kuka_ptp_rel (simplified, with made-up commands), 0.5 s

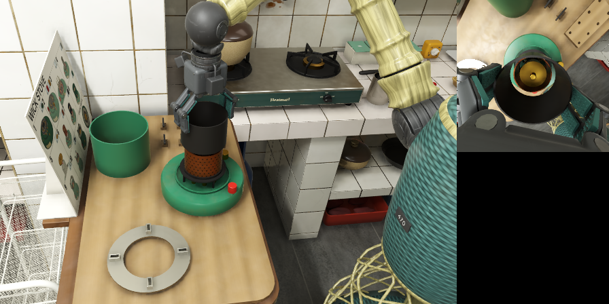R joints 155 37 36 110 -45 -74 108, 645 -220 232, 0 0 -100, -91 -41 0, 107. Torso joints 499. Camera 756 587 800, -16 -76 -63, -98 16 6

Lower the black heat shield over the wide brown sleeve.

PTP_REL {A1 -2.59, A2 0.33, A3 -1.66, A4 3.29, A5 -3.16, A6 5.08, A7 1.94}
GRIP(97.4)
SET_torso({t1 1.2})
